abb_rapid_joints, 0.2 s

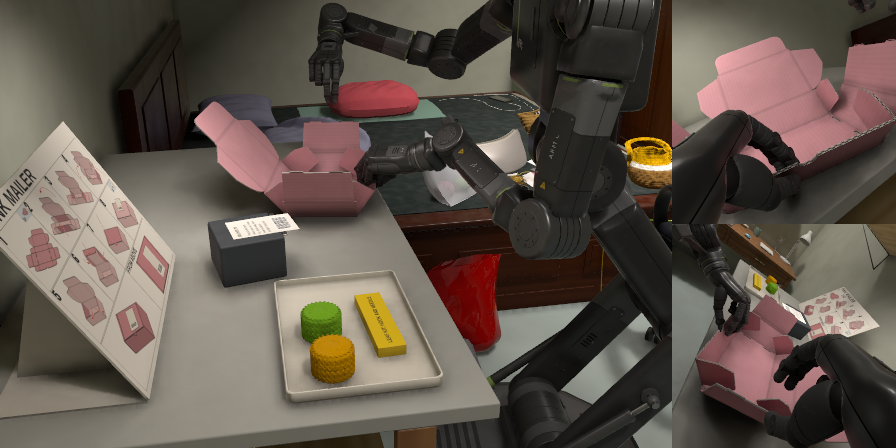R joints 34 50 -8 75 104 -102 -77, 432 -367 978, 3 30 -95, 7 95 30, 31, tips 15 24 124, 24 70 125, 6 70 125, -10 40 66, -21 39 59. L joints 9 6 -66 106 -39 -56 75, 348 -141 844, 38 -42 -83, -89 8 -45, 1, tips 17 -38 125, 24 -54 126, 9 -54 125, -10 -43 56, -22 -42 51. Torso joints 341. Base. Camera 354 1215 1333, 5 -92 -40, -100 -4 -3
T_ROB_R: MoveAbsJ [34.1,50.2,-7.8,74.8,104.4,-102.1,-77.2], vmax, fine, tool0;
T_ROB_R: g_MoveTo 30.8;
T_ROB_R: Set_thumb [15.1,24.2,124.2];
T_ROB_R: Set_index [23.5,70.1,125.2];
T_ROB_R: Set_middle [6.1,69.9,125.4];
T_ROB_R: Set_ring [-9.7,40.2,66.2];
T_ROB_R: Set_little [-21.4,39.3,59.3];
T_ROB_L: MoveAbsJ [9.2,6.0,-65.6,106.3,-38.9,-56.2,74.9], vmax, fine, tool0;
T_ROB_L: g_MoveTo 1.4;
T_ROB_L: Set_thumb [17.1,-37.6,124.5];
T_ROB_L: Set_index [24.4,-54.0,125.8];
T_ROB_L: Set_middle [8.8,-53.9,124.5];
T_ROB_L: Set_ring [-9.9,-43.1,56.1];
T_ROB_L: Set_little [-22.0,-42.2,50.8];
Set_torso [340.8];
Set_base [0.0,0.0,0.0];

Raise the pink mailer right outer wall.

T_ROB_R: MoveAbsJ [36.2,48.7,-12.9,84.1,97.4,-99.1,-68.4], vmax, fine, tool0;
T_ROB_R: g_MoveTo 25.2;
T_ROB_R: Set_thumb [15.1,25.2,124.2];
T_ROB_R: Set_index [23.5,69.1,125.2];
T_ROB_R: Set_middle [6.1,68.9,125.4];
T_ROB_R: Set_ring [-10.7,40.2,66.2];
T_ROB_R: Set_little [-21.2,39.5,59.1];
T_ROB_L: MoveAbsJ [9.1,6.2,-65.6,106.8,-38.6,-56.6,74.5], vmax, fine, tool0;
T_ROB_L: g_MoveTo 5.0;
T_ROB_L: Set_thumb [17.1,-35.6,124.5];
T_ROB_L: Set_index [24.4,-56.0,125.8];
T_ROB_L: Set_middle [9.8,-56.9,124.5];
T_ROB_L: Set_ring [-10.0,-43.2,56.0];
T_ROB_L: Set_little [-21.7,-42.3,50.9];
Set_base [0.1,0.0,0.0];
